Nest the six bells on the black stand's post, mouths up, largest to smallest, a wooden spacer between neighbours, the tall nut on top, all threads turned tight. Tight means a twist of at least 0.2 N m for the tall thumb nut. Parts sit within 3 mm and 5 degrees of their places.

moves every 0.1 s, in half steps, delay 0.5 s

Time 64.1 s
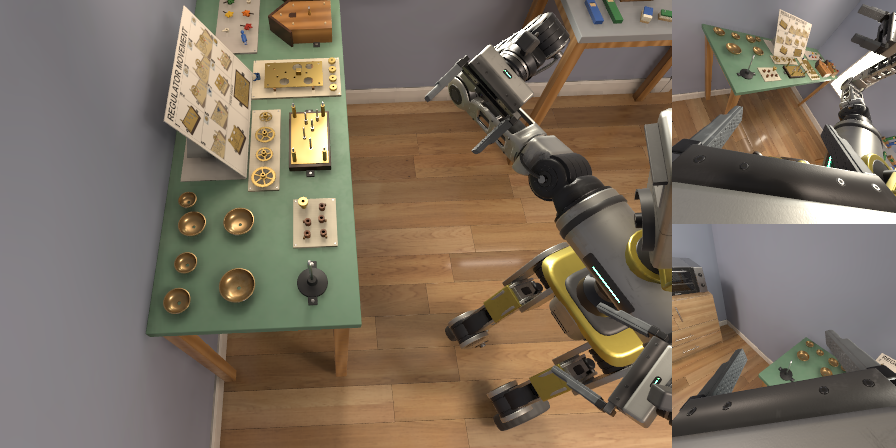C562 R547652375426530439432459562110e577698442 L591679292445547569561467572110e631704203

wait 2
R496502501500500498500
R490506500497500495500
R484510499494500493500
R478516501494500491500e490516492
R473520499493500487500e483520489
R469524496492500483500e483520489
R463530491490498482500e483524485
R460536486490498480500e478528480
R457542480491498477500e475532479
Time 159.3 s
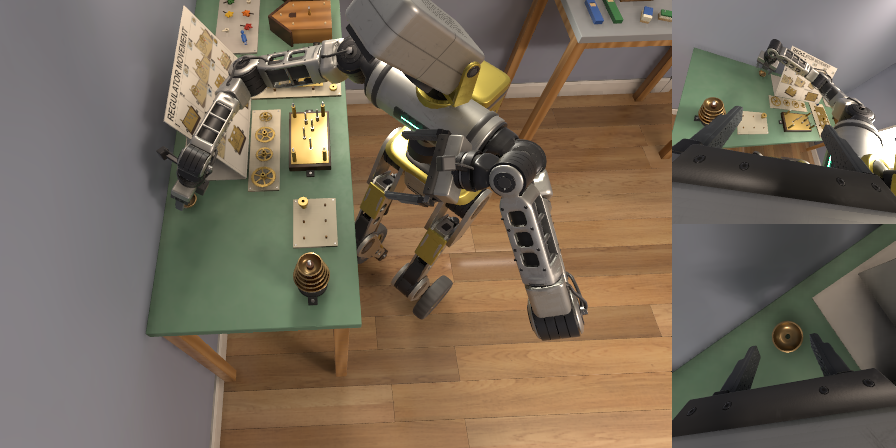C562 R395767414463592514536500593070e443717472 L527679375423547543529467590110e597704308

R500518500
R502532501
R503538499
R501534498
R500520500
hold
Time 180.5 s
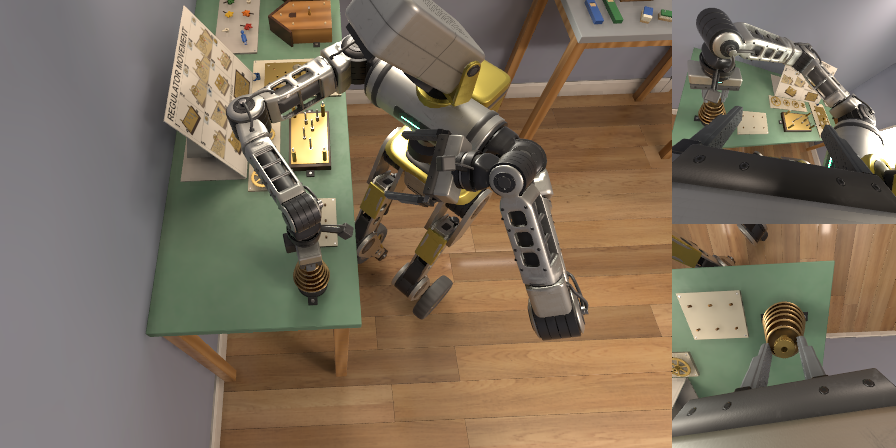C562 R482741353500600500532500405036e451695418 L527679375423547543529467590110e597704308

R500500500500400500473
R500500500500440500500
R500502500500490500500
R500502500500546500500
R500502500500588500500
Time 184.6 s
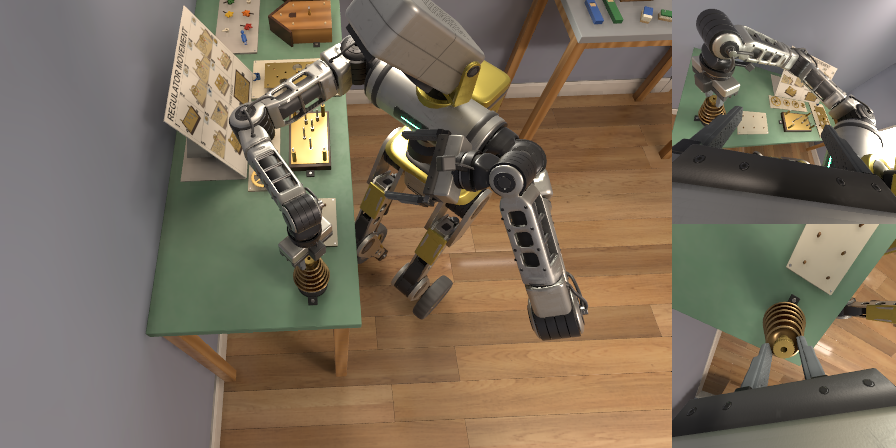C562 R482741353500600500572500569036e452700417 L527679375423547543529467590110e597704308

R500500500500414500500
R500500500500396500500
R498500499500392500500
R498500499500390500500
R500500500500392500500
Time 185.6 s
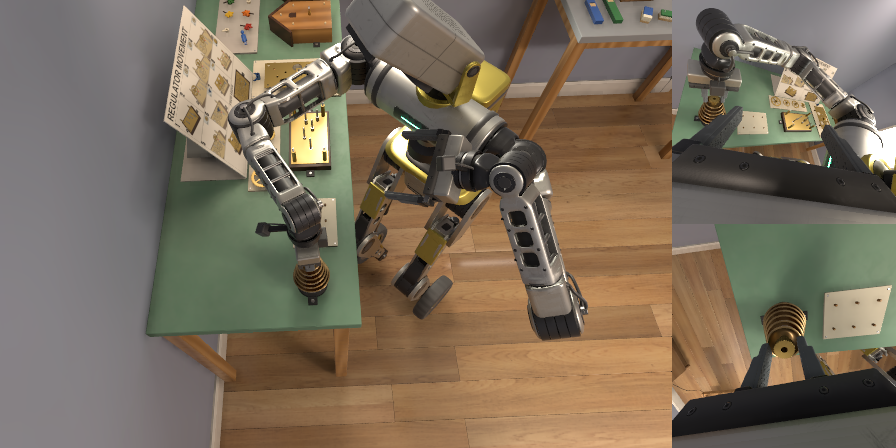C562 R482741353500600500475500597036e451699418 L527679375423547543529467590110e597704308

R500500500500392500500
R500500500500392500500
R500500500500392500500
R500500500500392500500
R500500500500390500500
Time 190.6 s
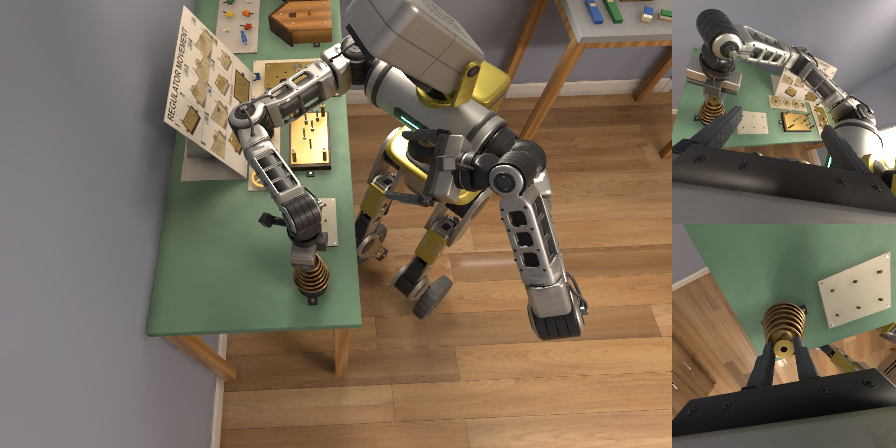C562 R482742353500600500522500598026e452699417 L527679375423547543529467590110e597704308

hold
hold
R500500500500454500500
R500500500500408500500
R500500500500392500500
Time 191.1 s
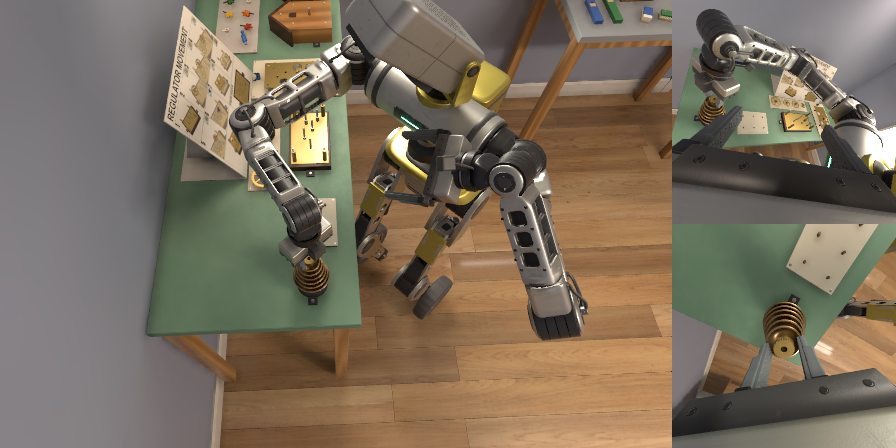C562 R482742353500600500573500569036e452700417 L527679375423547543529467590110e597704308

R500500500500392500500
R498500499500392500500
R498500499500392500500
R500500500500390500500
R502500501500390500500
R500500500500392500500
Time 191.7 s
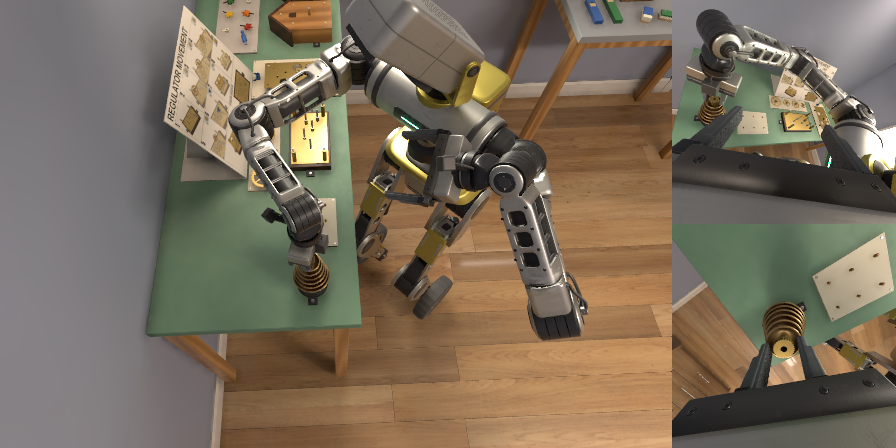C562 R482742353500600500516500599036e452700417 L527679375423547543529467590110e597704308

R500500500500392500500
R500500500500392500500
R500500500500392500500
R500500500500392500500
R500500500500390500500
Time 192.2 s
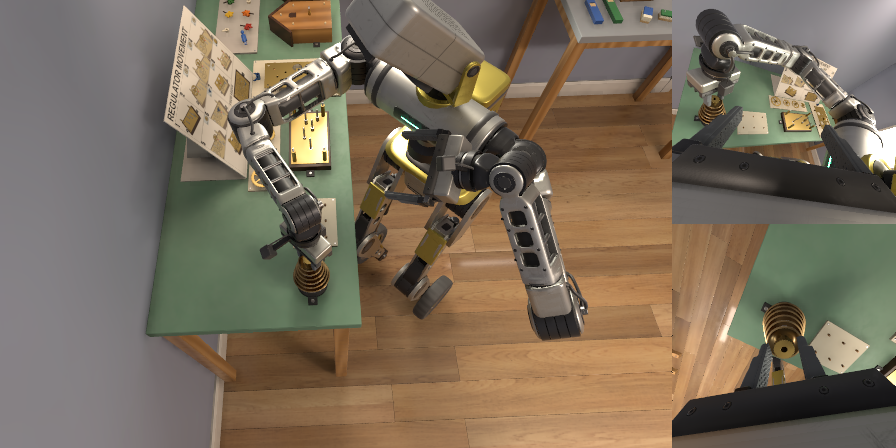C562 R482742353500600500423500564036e451698418 L527679375423547543529467590110e597704308

R500500500500390500500
R500500500500392500500
R500500500500392500500
R500500500500392500500
R500500500500392500500
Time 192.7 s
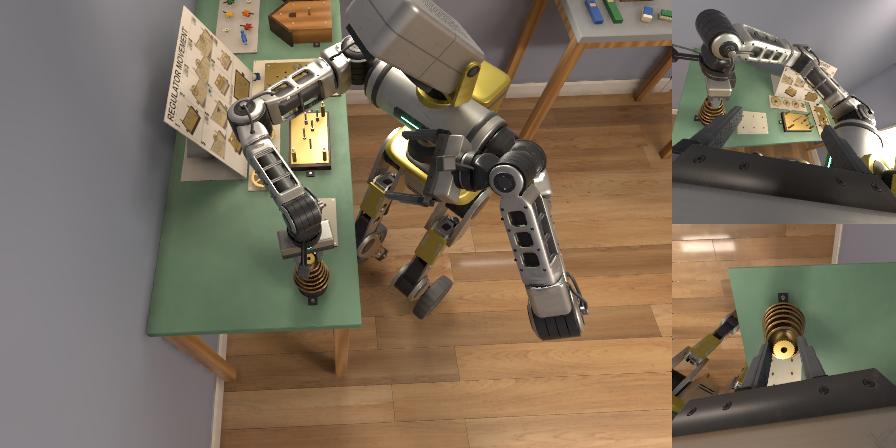C562 R482742353500600500403500477036e451697418 L527679375423547543529467590110e597704308

R500500500500390500500
R500498500500390500500
R500498500500392500500
R500500500500392500500
R500500500502392501500
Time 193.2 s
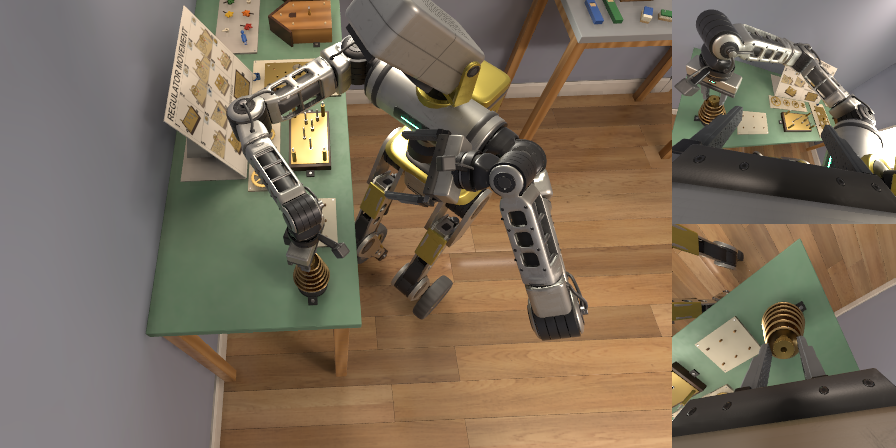C562 R482742353500600500480500402036e451696418 L527679375423547543529467590110e597704308

R500500500502392501500
R500500500500392500500
R500502500500392500500
R500500500500398500473
R500500500500440500500
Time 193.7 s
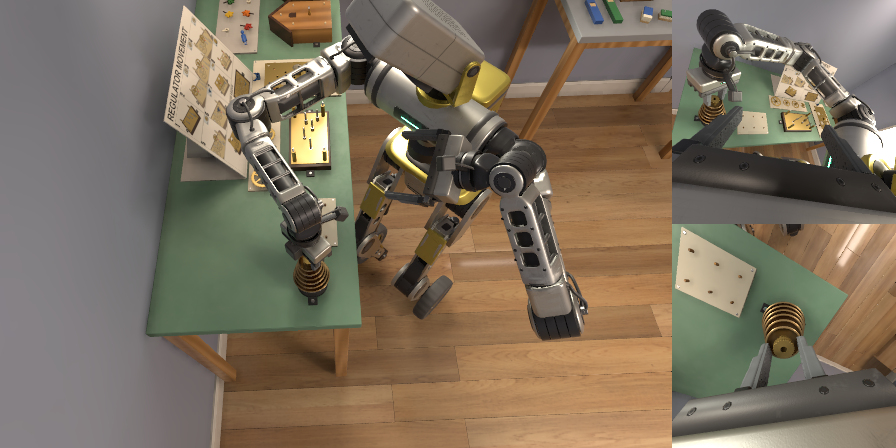C562 R482742353500600500574500433036e451695418 L527679375423547543529467590110e597704308

R500500500500490500500
R500500500500546500500
R500500500500588500500
R500500500500606500500
R500500500500608500500
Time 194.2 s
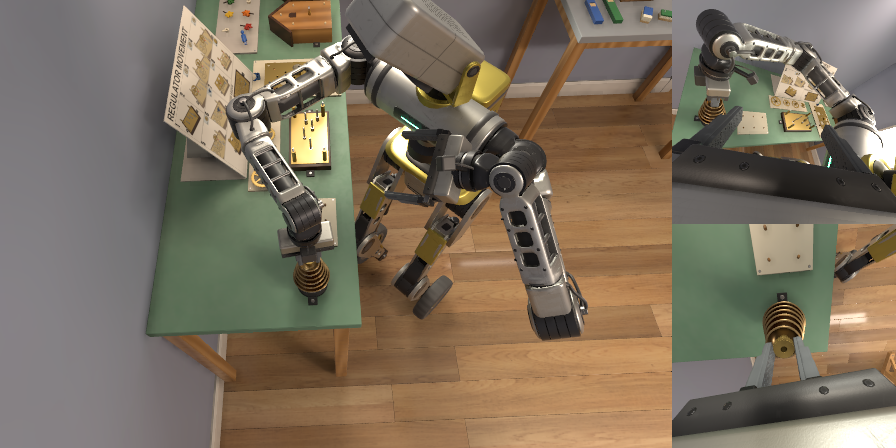C562 R482742353500600500597500523026e451694418 L527679375423547543529467590110e597704308

R500500500500608500500
R500500500500608500500
R500500500500608500500
R500500500500608500500
R500500500500608500500
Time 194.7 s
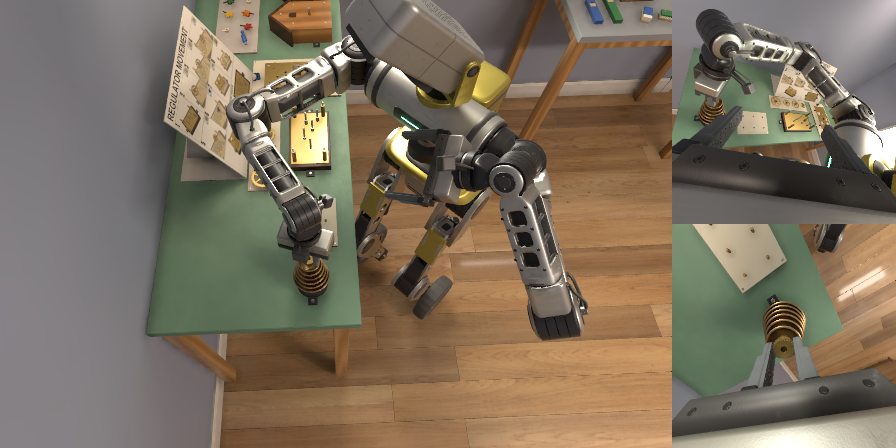C562 R482742353500600500592500461026e451694418 L527679375423547543529467590110e597704308

R500500500500608500500
R500500500500608500500
R500500500500610500500
R500500500500610500500
R500500500500608500500
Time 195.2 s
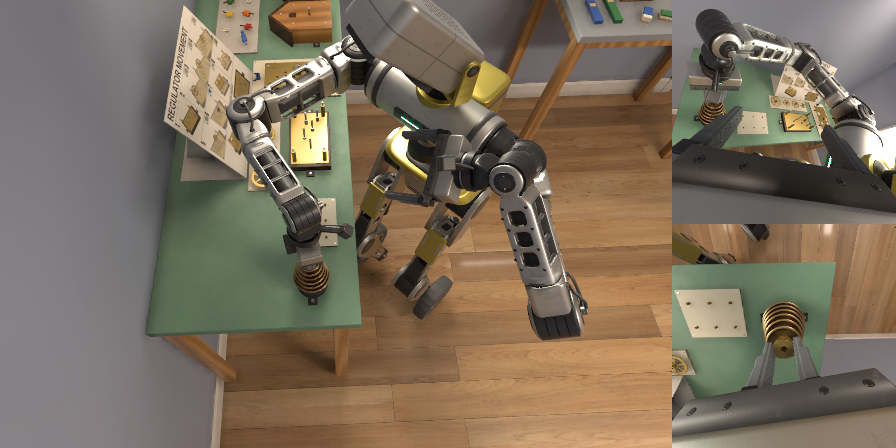C562 R482742353500600500514500401026e451695418 L527679375423547543529467590110e597704308

R500500500500608500500e500508500
R500500500500608500500
R500500500500608500500
R500500500500608500500
R500500500500608500500
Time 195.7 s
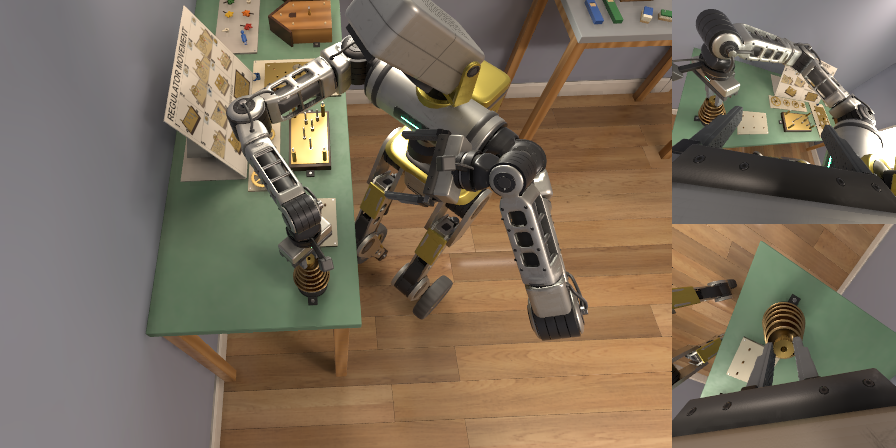C562 R482742353500600500422500437026e451696418 L527679375423547543529467590110e597704308

R500500500500608500500
R500500500500608500500
R500500500500608500500
R500500500500608500500e503512497
R500500500502608501500
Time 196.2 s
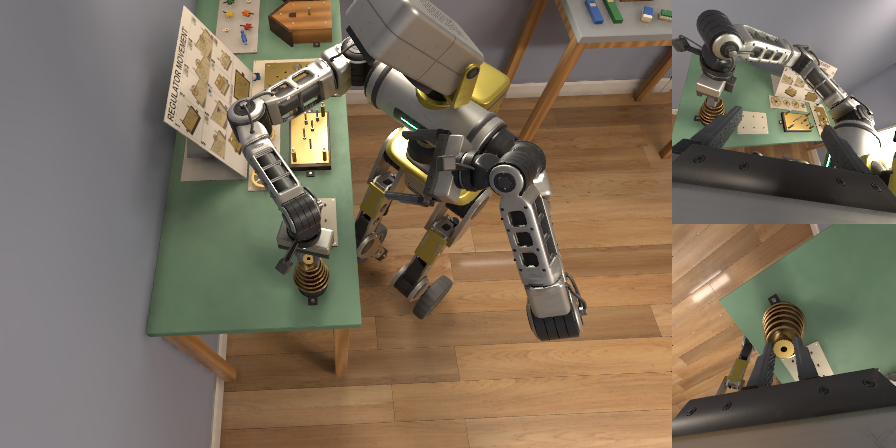C562 R482742353500600500406500534026e451697418 L527679375423547543529467590110e596704308

R500500500500610500500
R500500500500610500500
R500500500500608500500
R500500500500600500510
R500500500500562500500
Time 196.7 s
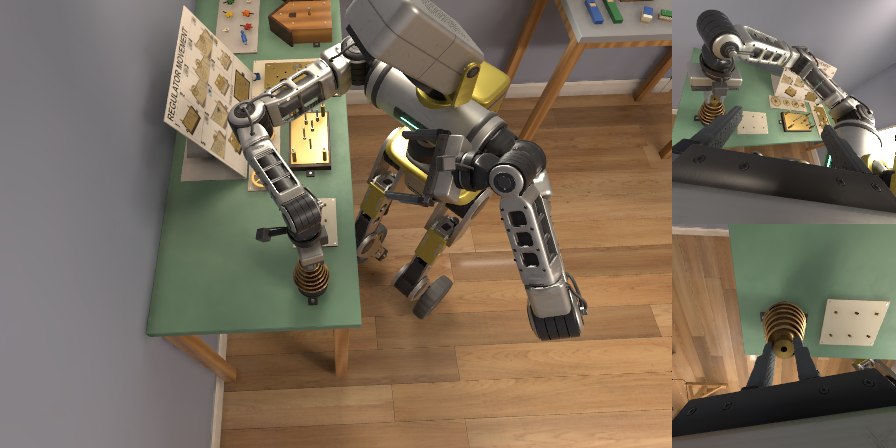C562 R482742353500600500481500598026e451699418 L527679375423547543529467590110e597704308

R500500500500522500500
hold
hold
hold
R500500500500454500500
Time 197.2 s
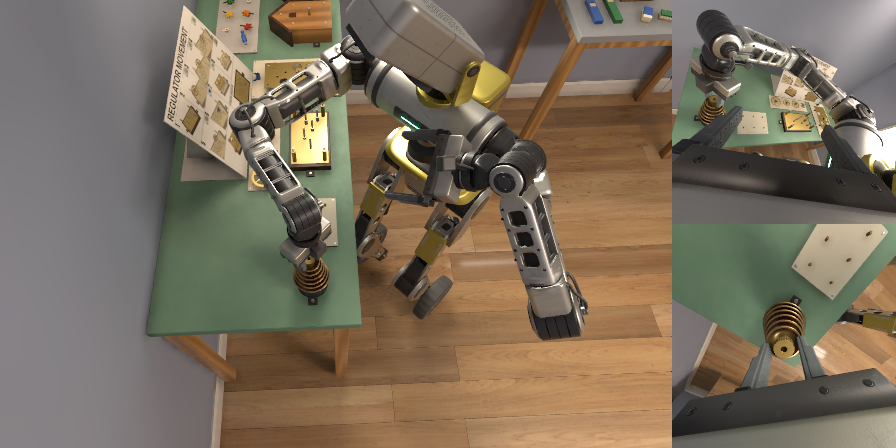C562 R482742353500600500570500572036e452700417 L527679375423547543529467590110e597704308

R500500500500408500500
R500500500500394500500
R500500500500394500500
R498500499500392500500
R498500499500392500500
R500500500500392500500
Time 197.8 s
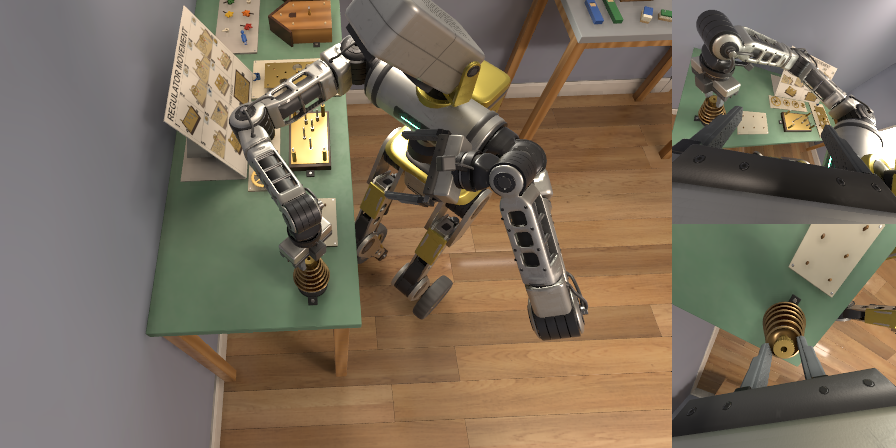C562 R482742353500600500562500578036e452700417 L527679375423547543529467590110e597704308

R502500501500392500500
R500500500500392500500
R500500500500394500500
R500500500500394500500
R500500500500392500500
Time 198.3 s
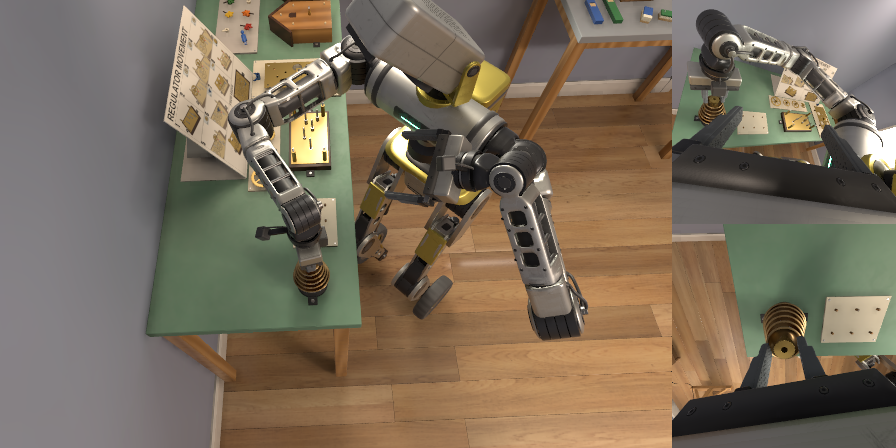C562 R482742353500600500466500594036e451699418 L527679375423547543529467590110e597704308

R500500500500392500500
R500500500500392500500
R500500500500392500500
R500500500500394500500
R500500500500394500500
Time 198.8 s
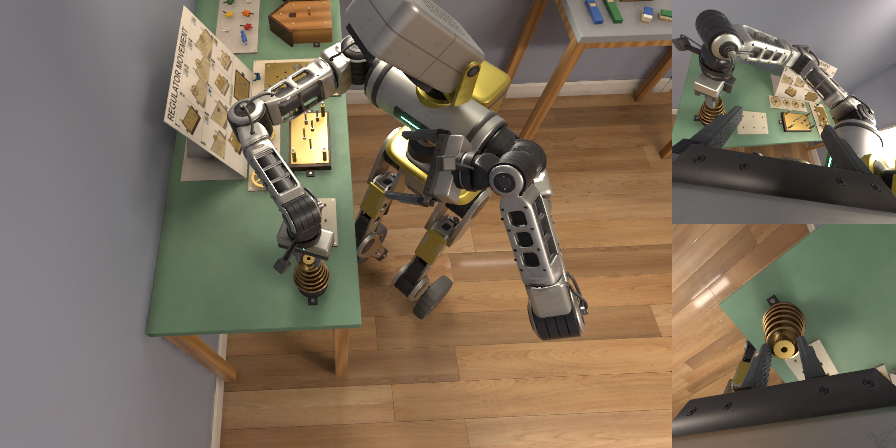C562 R482742353500600500402500520036e451697418 L527679375423547543529467590110e597704308

R500500500500392500500
R500500500500392500500
R500500500501392498500
R500500500500392500500
R500500500500394500500
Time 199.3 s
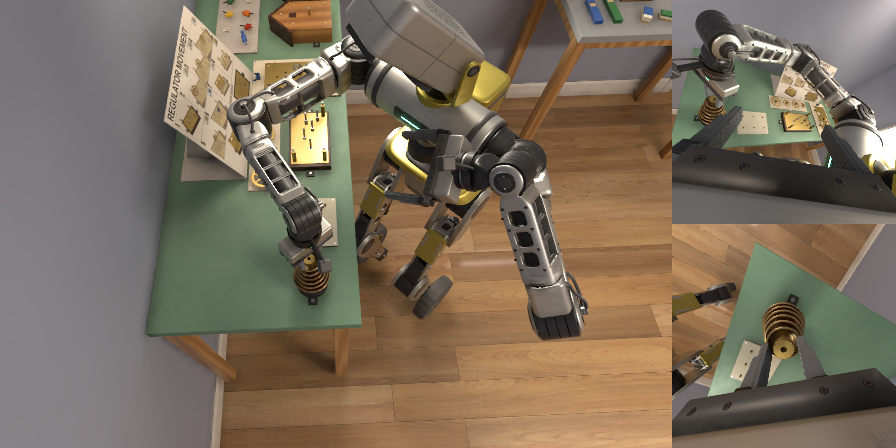C562 R482742353500600500432500427036e451696418 L527679375423547543529467590110e597704308

R500500500500394500500
R500500500500392500500
R500500500500392500500
R500500500500400500473
R500500500500440500500
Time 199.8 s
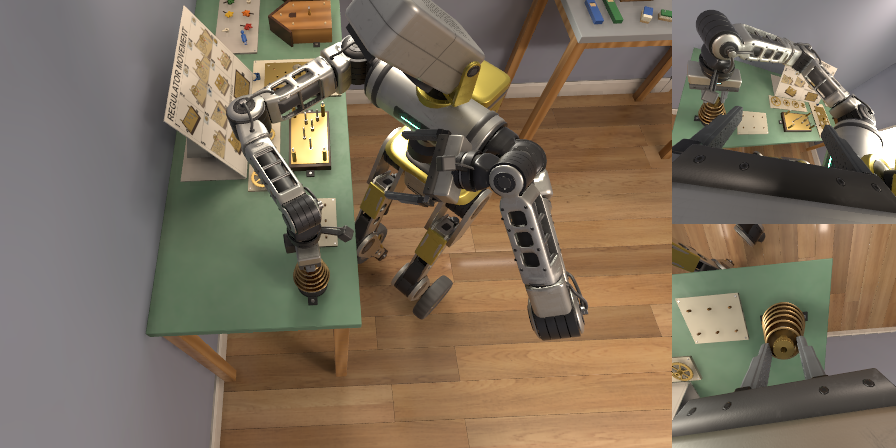C562 R482742353500600500527500404036e451695418 L527679375423547543529467590110e597704308

R500500500500490500500
R500500500500544500500
R500500500500584500500
R500500500500600500500
R500500500500602500500
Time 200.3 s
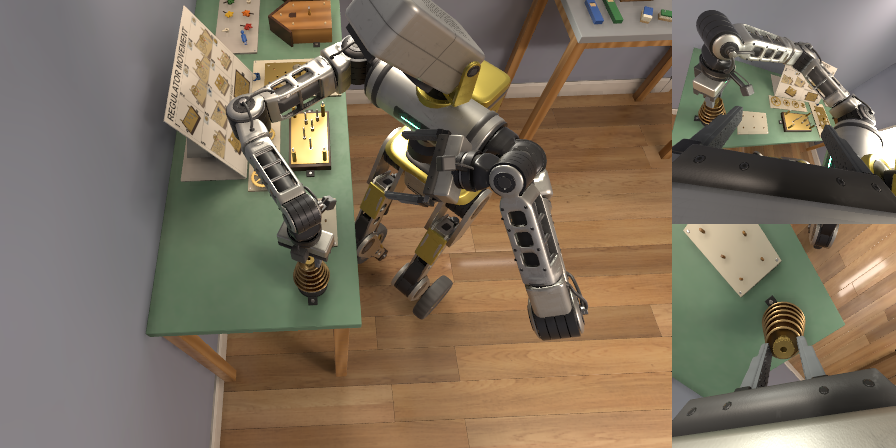C562 R482742353500600500596500471034e451695418 L527679375423547543529467590110e597704308

R500500500500602500500
R500500500500602500500
R500500500500602500500
R500500500500602500500
R500500500500602500500
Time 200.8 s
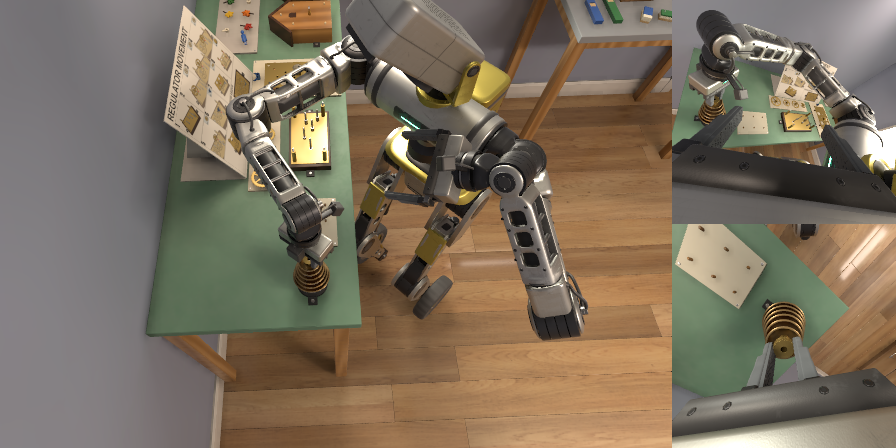C562 R482742353500600500574500433026e451695418 L527679375423547543529467590110e597704308

R500500500500602500500
R500500500500602500500
R500500500500602500500
R500500500500602500500
R500500500500602500500
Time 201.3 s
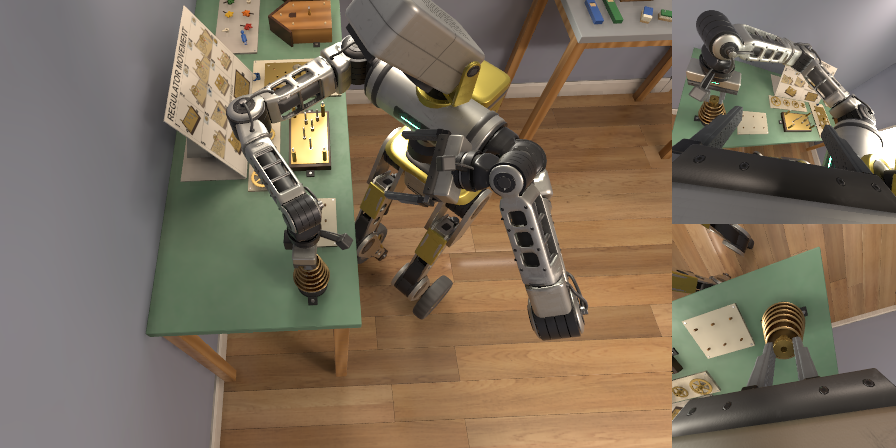C562 R482742353500600500486500401026e451695418 L527679375423547543529467590110e597704308

R500500500500602500500
R500500500500602500500
R500498500500602500500e500508500
R500498500500604500500
R500500500500604500500
